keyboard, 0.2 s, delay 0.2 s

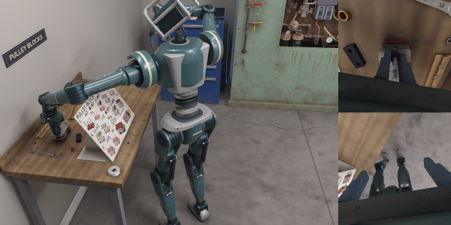R -80 692 1802, 0 100 0, 82 0 58, 110. L -640 975 1297, 0 100 0, -95 0 30, 16. Base. Camera 1042, -2 56 83, 100 4 0

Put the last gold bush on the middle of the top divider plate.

R> d1 f1 w1 e1 x40 L> r2 z10
